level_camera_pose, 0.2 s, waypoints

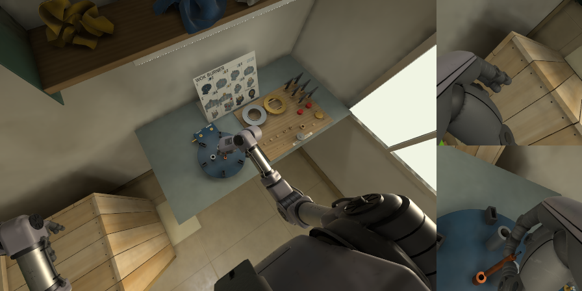R 38 822 273, -2 100 -2, -100 -2 -3, 0, tips 15 36 108, 21 53 110, 5 45 63, -12 43 55, -28 40 51. L -577 651 -118, 10 81 -57, 56 -52 -65, 96, tips 15 12 123, 26 -105 124, 5 -106 125, -16 -106 122, -40 -102 103. Base. Camera 943, 0 93 36, 100 0 0
R509706318498600498400498497000t500500500i500500500m500500500r500500500l500500500 L356663220510581443556448435096t500500500i500500500m500500500r500500500l500500500 B500500500

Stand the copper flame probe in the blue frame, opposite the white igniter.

R509709318498600498400498497000t502507497i499493495m500500501r500499501
